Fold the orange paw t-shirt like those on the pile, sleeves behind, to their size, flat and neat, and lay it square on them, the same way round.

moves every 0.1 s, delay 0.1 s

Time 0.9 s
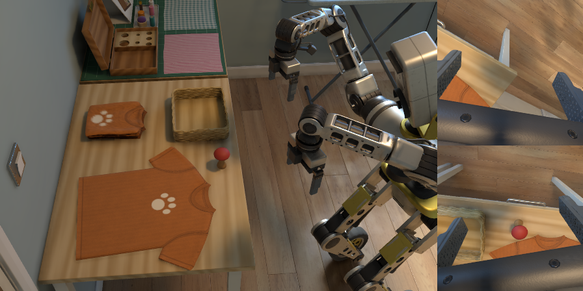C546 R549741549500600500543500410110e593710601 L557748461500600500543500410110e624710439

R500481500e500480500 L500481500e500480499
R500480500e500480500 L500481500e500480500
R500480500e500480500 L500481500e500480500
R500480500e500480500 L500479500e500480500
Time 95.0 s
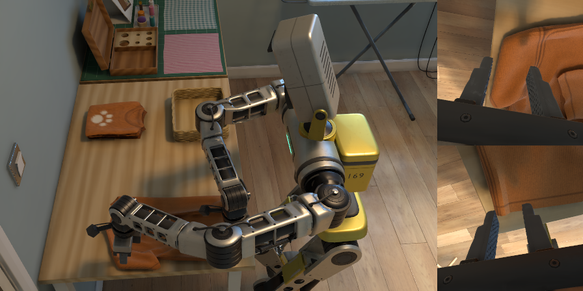C546 R510801440501600500497500600030e492739510 L431799428486599500497500600042e502733396

R501501498500501500500 L500502500
R502503496 L500504499500500500496
R503505495 L500506499
R503506495500500500497 L499508499500501500495
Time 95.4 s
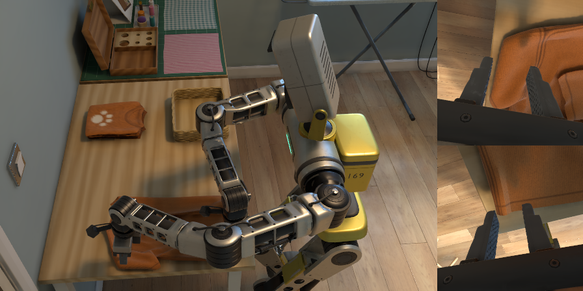C546 R511802439501600500498500600030e492739509 L431800428486599500497500600040e502734396

R503507495 L499509499
R502508495 L499509499
R502509496501500501500 L499510499
R501509497 L499511500
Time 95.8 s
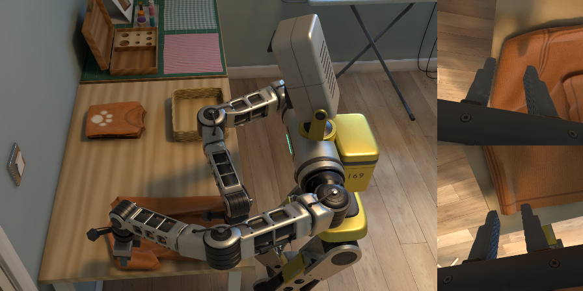C546 R512805437501600500498500600027e494741506 L431804428486599500498500600035e502736396

R501509498 L500511500
R501510499 L500510500500501501497
R501510500 L499510500
R500509500 L500509500
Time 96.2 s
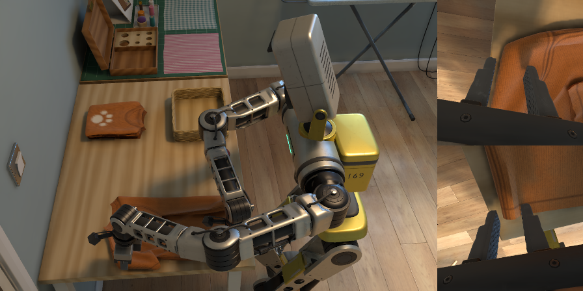C546 R512809436500600501498499600027e495743505 L431808428486599500499500600032e502738397

R500508500 L500508500
R500507500 L499506500
hold
L500501500
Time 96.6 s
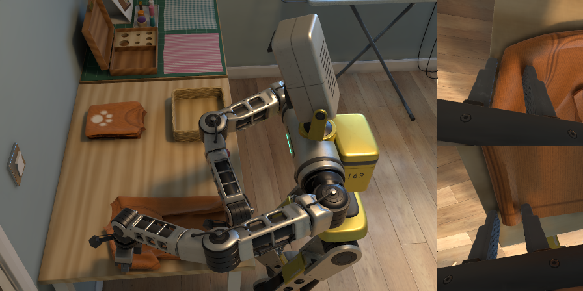C546 R513813436500600501498499600027e495745504 L430812428486599500499500600032e502740397

hold
hold
R500501500 L500501500
R500504500 L500504500
R500505500 L500508500
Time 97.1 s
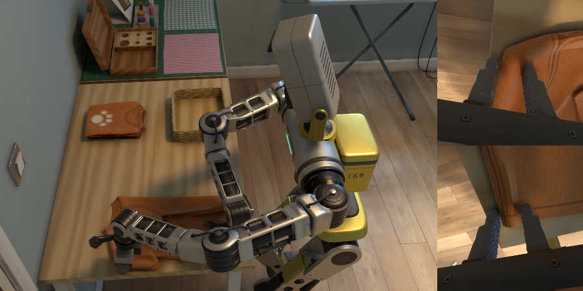C546 R513814436500600500498500600027e495745504 L430812428486599500499500600032e502740397

L500508500
R500501500500500500497 L499505501
R500501500500500500509
L500504500
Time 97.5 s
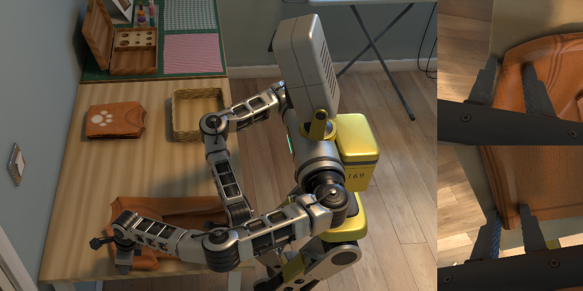C546 R513815436500600500498500600024e495745504 L430814428486599500499499600031e501742398

R500502500
hold
hold
R500502500500500500496 L500504500499500499494
L500504501
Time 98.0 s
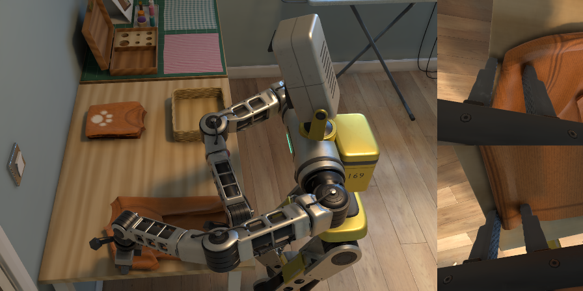C546 R513815436500600500498500600026e495746504 L430814428486599501499499600031e501742398

R499502501500500500493 L500504502499499500490
R499502502 L500504503500499500490
R499502503500500500497 L500504503500500500497
R499502504 L500504504500500500496
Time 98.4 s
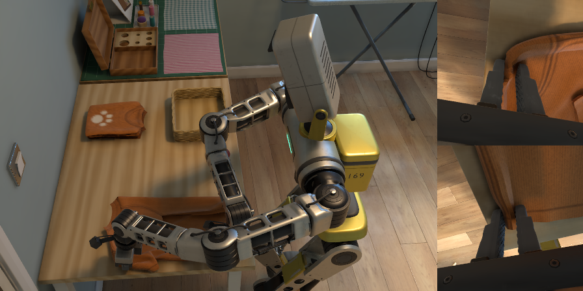C546 R513815436500600500498500600015e495746504 L430814429486599500498500600015e501742399

R499502504500500500488 L500504504500500500494
R499502504 L500504504500500500494
R499502504 L501504504
R499503504 L501504504
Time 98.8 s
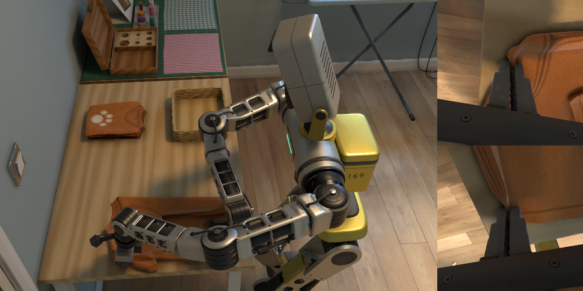C546 R513815438500600500498500600002e494745506 L430814430486599500498500600004e501742399

hold
hold
R499503501500500500500 L500504501
R499501501499500500500 L500501501498501500500
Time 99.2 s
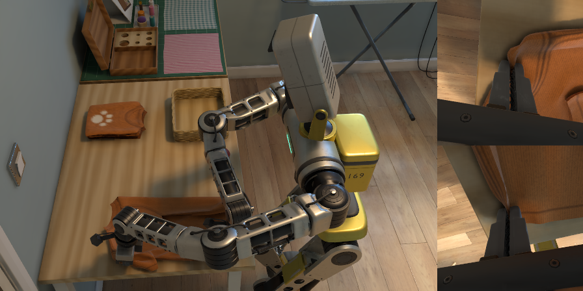C546 R513815438500600500498500600002e494745506 L430814431485599500498500600004e501742400

R499498501497500499500 L500498501497501500500
R500496501496500499500 L500495502497500501500
R500494501496500500500 L500493502496500502500
R500493501495499500500 L500491501496501502500
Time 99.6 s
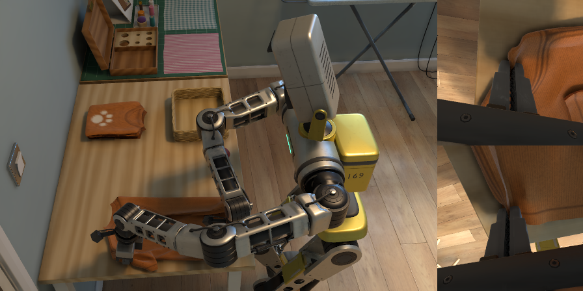C546 R513814439500600496498504600002e493745509 L430813432485599496499504600004e500740400

R500493502494499500500 L500490502496501502500
R500493502494500500500 L500489503496500501500
R500493503495500499500 L500489504495500501500
R500492504494500499500 L500489505494501502500
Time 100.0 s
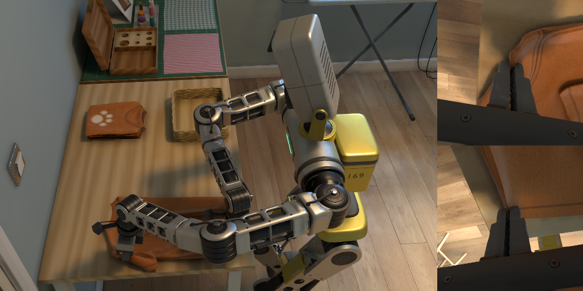C546 R513810439500599487497513599002e491744513 L430808433482598490500510599004e500737401

R499492504494500500500 L501490507495501502500
R499492505493500500500 L500489508495501502500
R500493506493499499500 L500489508494501502500
R500493507493499499500 L501490510494501502500
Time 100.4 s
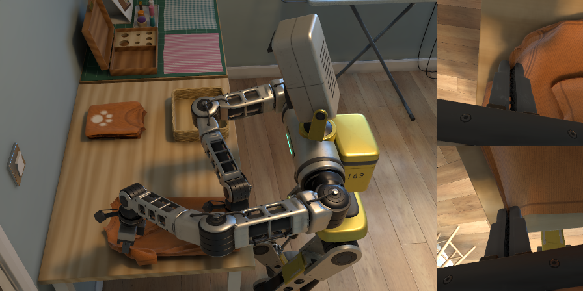C546 R512807442501597478497522597002e488743520 L430803436479596482501519598004e499734404

R500493507493500500500 L501490511494501503500
R500493508493500500500 L501491512494501503500
R500494509493500499500 L500491512493501502500
R500495509492499499500 L500492513493501502500
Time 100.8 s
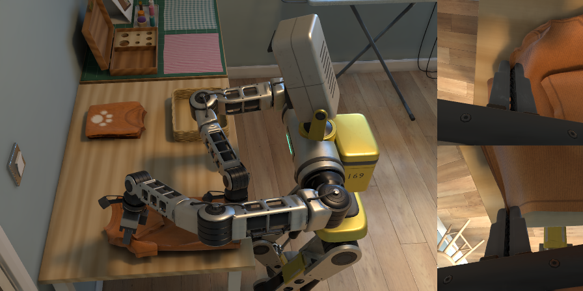C546 R512804445502595468497533595002e487744529 L431799440475593473501528596004e498730409

R500495509492499500500 L501494514494501502500
R500496510492500500500 L501495514494501503500
R500498510492500499500 L500496514493501503500
R499499510492500499500 L501498515493501502500
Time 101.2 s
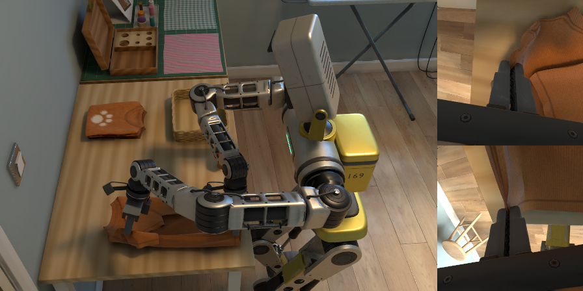C546 R512802449503590456497544590002e486746540 L431796447471589465502537593004e496729416

R499499510492499499500 L501499515494501502500
R500500510493499500500 L501500514494501503500
R500501510493500500500 L500502514493501503500
R500503509492500499500 L500503514493501503500
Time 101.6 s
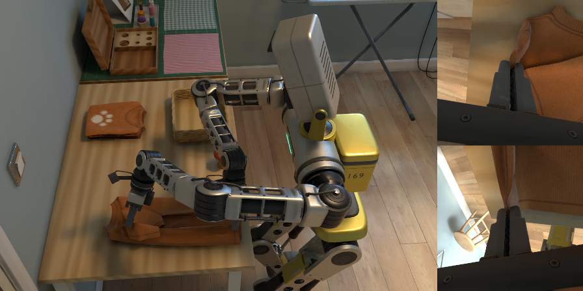C546 R512801454504584446496554584002e488749550 L431796453467584457501546589004e495729424

R500504509492500499500e507507523 L501504513494501502500
R500504508493500500500e507507521 L501506512494501502500
R500504507493499500500 L501507510494501503500
R499505507493499499500 L501507510494501503500
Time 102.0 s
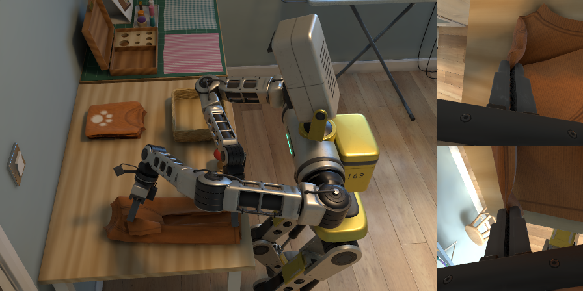C546 R512803457505578437496563577002e491753560 L431798459464578449501555584004e495731433

R500506506493500499500 L500508509494500502500
R500507505493500500500 L500509508494501502500
R500507505493500500500 L500509507495501502500
R500506504494500500500e507506509 L500509505495501502500e502514511
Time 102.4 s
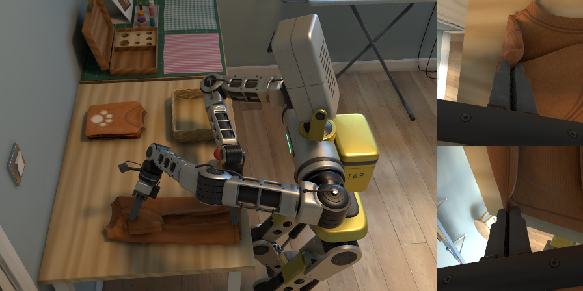C546 R512806460506570429496571570002e495758568 L432802462460572443500562578004e496735441

R500506503494500500500e508506511 L500509504495501502500e502515510
R499506503494500499500e510508511 L500509504495501502500e503514509
R500507503495500499500 L501509503496501502500e502512509
R500507502495500500500 L501509502496500502500e503513508
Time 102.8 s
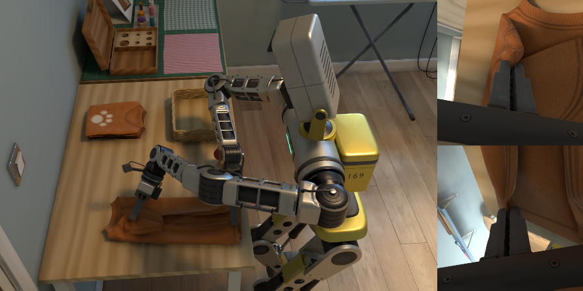C546 R512809461506564423497577564002e499761574 L432806464458566438499568574004e497741446

R500506501495499500500 L500507501496500502500e503513507
R500506501496500500500 L500507502497501501500e502512507
R500505500497500500500 L500507501497501501500e503510504
R499502499498500500500
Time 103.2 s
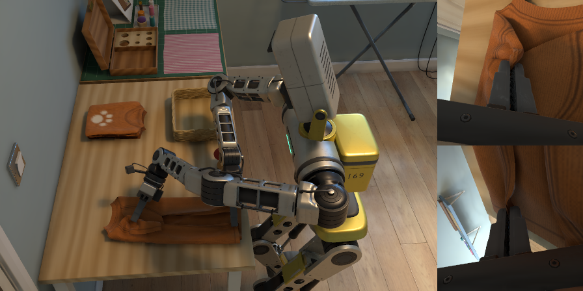C546 R512811462507559419497581559002e501764576 L432809465456562435498571570004e498747449

L500501500
R500500500
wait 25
R500500503501500500500
R501499505502500500500 L500500499
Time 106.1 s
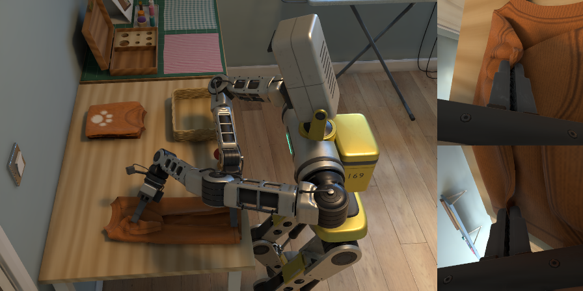C546 R512812462507558419497581558002e502764577 L432810465456561435498572569004e499748449

R501499507503500500500
R500499508504500500500 L500499499
R500499509505500500500 L500499499
R501498509505500500500
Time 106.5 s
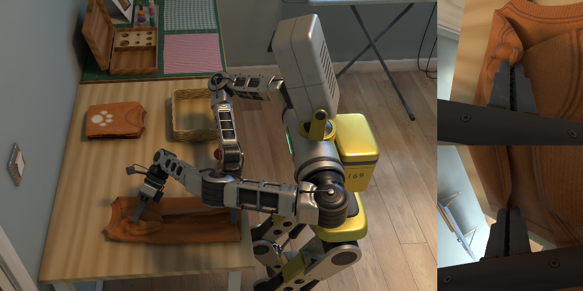C546 R512811465507562422497578562002e502762578 L432810465455561435498572569004e498748449

R501499508504500500500 L500500499
R500500506503500500500
R500500503
R500500501
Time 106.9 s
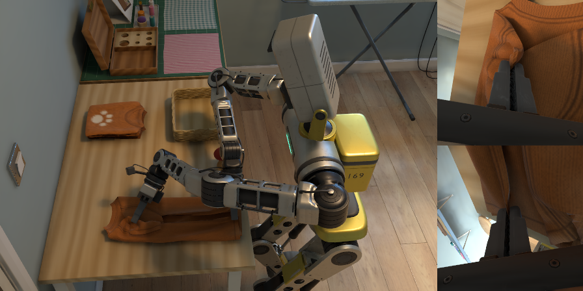C546 R512811468506566426497575566002e502759579 L432810464456561435498572569004e498748449

hold
hold
R500498501500500500510 L500498501501500500506
R499497502501500501512 L500496502503500500514
R499497502 L500495502504500501500
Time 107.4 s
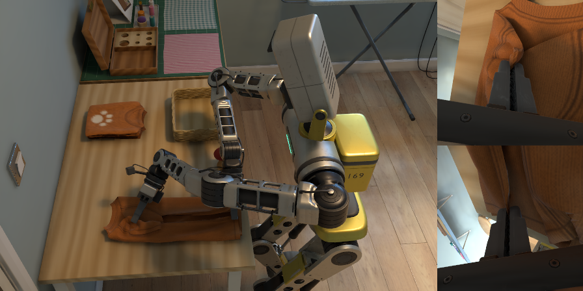C546 R512810469506567426497575567002e502759580 L432809464455562435498572570009e498748448

R500497502500500500520 L500496502504500501508
R500496502e499493502 L500497502504500500500
R500496502 L501497503504500500500
R500496504502500500500 L501495505505500500500
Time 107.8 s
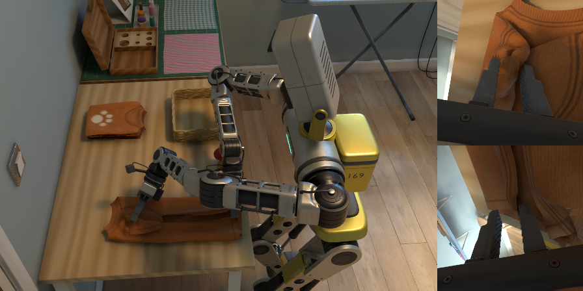C546 R512809470506567426496574567022e501757580 L432807465455565439497567574026e497745445

R500494507504500500500 L502493507505500500500
R499492508504500500500 L502492507505500501500
R499493507505500501500 L502492507505500501503
R499493507505500501500 L502492508505500500500
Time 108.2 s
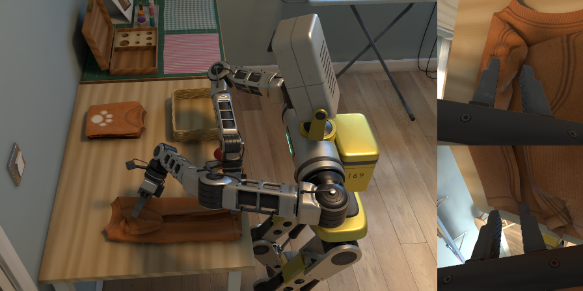C546 R512806472506570429496571570022e501753582 L433805468454569444497561579026e496742443

R499493507505500500500 L502492507506500500500
R496491504509500500500 L502491500508499499500
R492490500513499501496 L502490492510498497500
R490489499514500501500e483474477 L503490489512498496500
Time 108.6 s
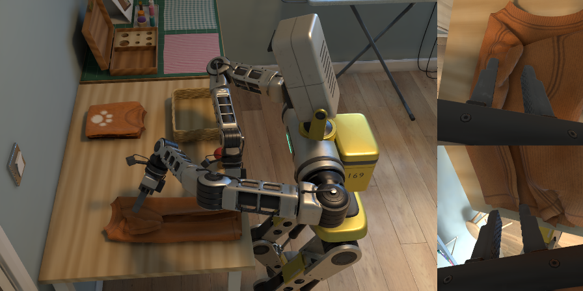C546 R511803475505577436496564577022e499748580 L433801470455574451496554584029e496739439

R490488500514500501497 L503489489512499496497
R490488500515500501500 L503488490512499497500
R490488500515500501497 L503488490511498497500
R490488500514500501500 L503488490511498496500
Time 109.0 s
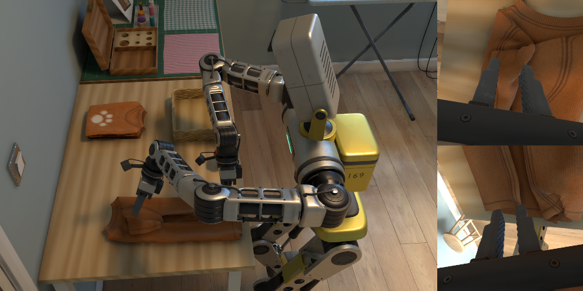C546 R506798475504589455494545589015e492737570 L435796466460584464497537593026e495734426

R491488501514500501500 L503489490512499496500
R491487500515500501500 L503489489512498496500
R491488500514500501500 L503489490510498497500
R494493500508500501500 L501493495506499498500
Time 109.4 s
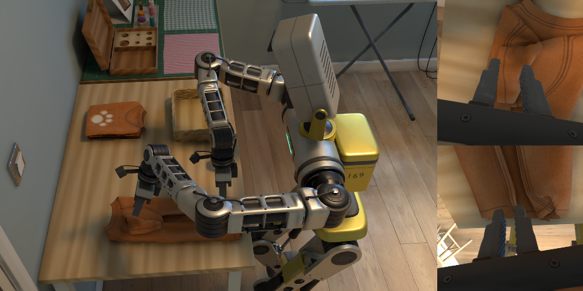C546 R502792475502597476494524597012e489728559 L436791461466592479496521598026e496732414

R498498500503500500503
R499500501500500500500
R500500500500500500495 L500500500500500500500
hold
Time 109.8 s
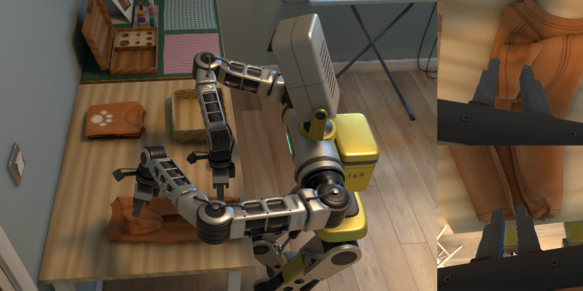C546 R500790475502599483494517598015e489725555 L436789460467593484495515599026e497732411

hold
hold
L500502495504500499500
L500504490508501498500
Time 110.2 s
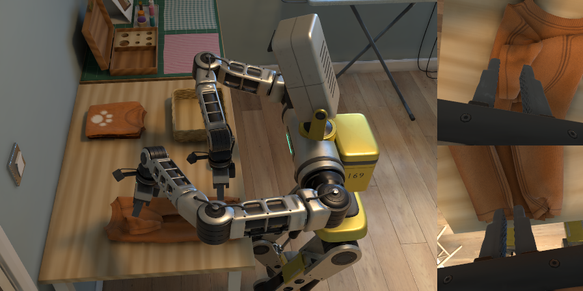C546 R501790475502599483494517598010e488725555 L436789460467593484495515599026e497732411

L500505487510501498500
L500505487512501498497
L500506487514501498500
L500507487515501497500
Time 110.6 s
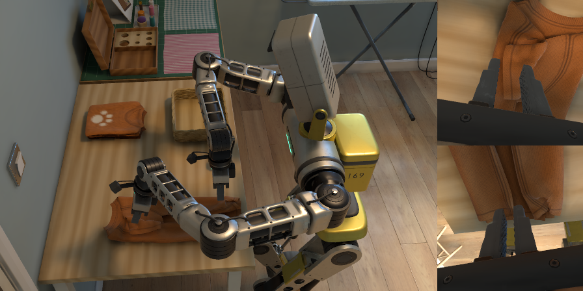C546 R501790475502599483494517598010e488725555 L437791455470595498497501600023e500735401

L500509488516501496500
L500509489517501496500
L500509490517501497500
L499510492518501497496
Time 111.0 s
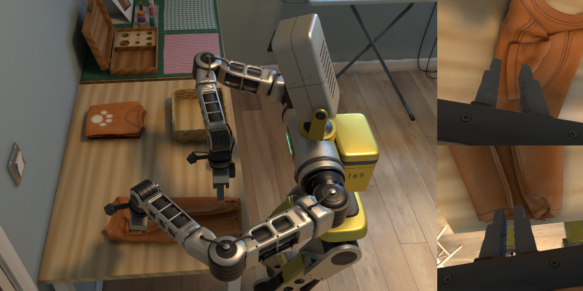C546 R501790475502599483494517598010e488725555 L437794449475594522497477597023e505741390

L499511495518501496500
L499511497518501496500
L499511500517502497500
L499511502516502498500
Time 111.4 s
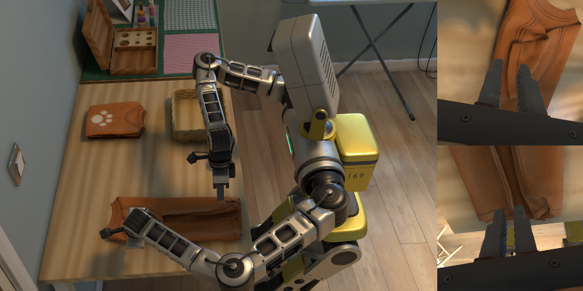C546 R501790475502599483494517598010e488725555 L436799447480586547497451587019e510750385

L500512503514502498500
L500512504512502498497
L499512505511502499497
L499511505510502499500
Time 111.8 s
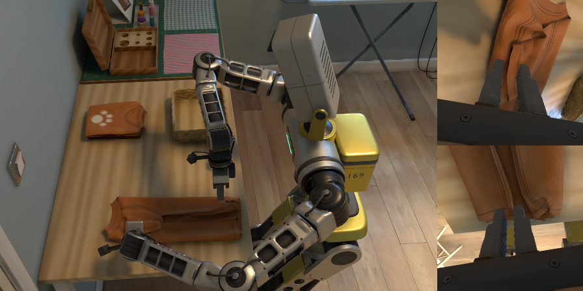C546 R501790475502599483494517598010e488725555 L436804448484574565498433575015e512758386

L500510505508501499500
L500508505506501499500
L500505504504501500500
L499502503
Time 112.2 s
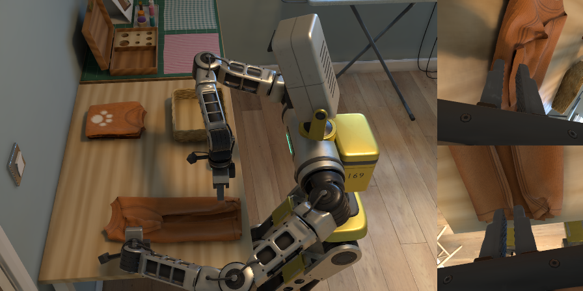C546 R501790475502599483494517598010e488725555 L436808450487565575498424566016e512763389

L500501505
L500500508
L500500509
L499500509
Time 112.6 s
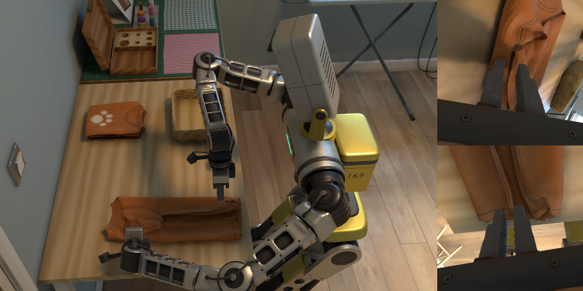C546 R501790475502599483494517598010e488725555 L436809452487564576499424564016e511764390

L499501508
L499501508
L499500506
L500500504
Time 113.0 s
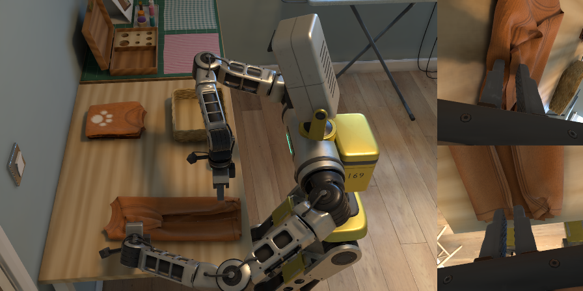C546 R501790475502599483494517598010e488725555 L435809456487564576499424564016e510764392

hold
hold
hold
L500499501500500499505
L499497502500500499510
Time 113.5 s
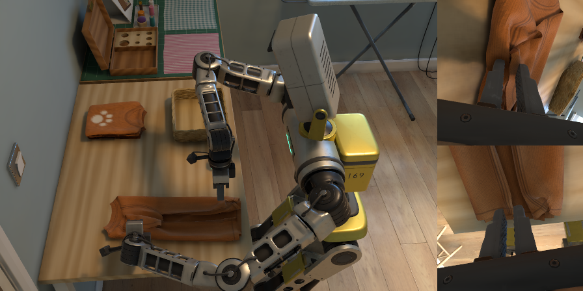C546 R501790475502599483494517598010e488725555 L435809457487564576499424565016e510764392

L499496502
L500496502500499500500
L500498502
L499499503
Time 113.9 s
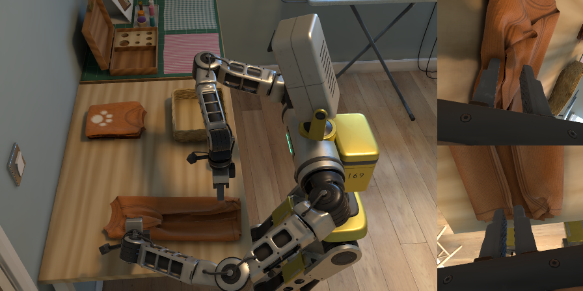C546 R501790475502599483494517598010e488725555 L435808458487564576498424564026e510764392

L499500505
L500500506
L500500506
L499499506
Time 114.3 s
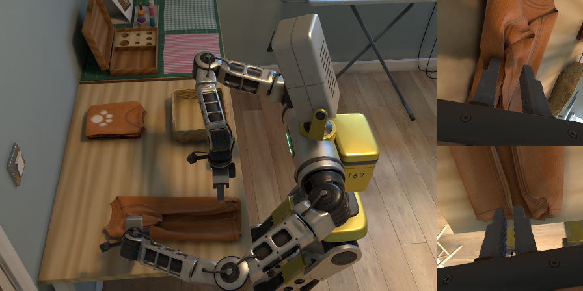C546 R501790475502599483494517598010e488725555 L435808460487564576498424565026e509764393

L499499506
L500500504
L500500502
hold
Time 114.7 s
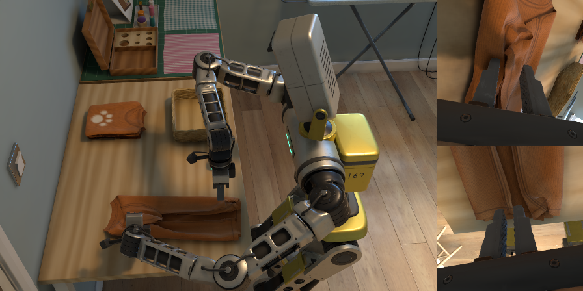C546 R501790475502599483494517598010e488725555 L435807462487564576498424565026e508764394

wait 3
L500501499500500500492
L500501498500501500484
L500502497
L500502498500500500495
